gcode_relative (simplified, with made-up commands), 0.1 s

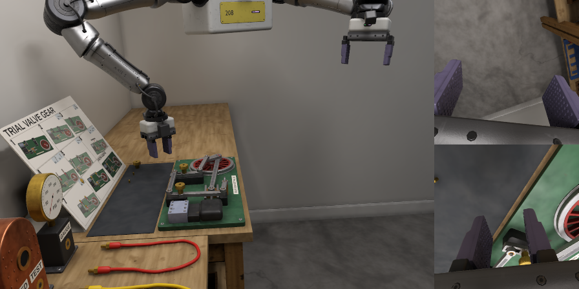R 156 -418 92, 0 0 -100, -4 100 0, 39. L 573 6 344, 2 -15 -99, -94 -35 3, 94. Base. Camera 1132 -890 450, -78 55 -31, 59 80 -6

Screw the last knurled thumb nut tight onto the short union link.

T1 G91 G1 X-11.0 Y-1.9 Z-0.1 A-0.1 B0.2 C9.4 S38.8
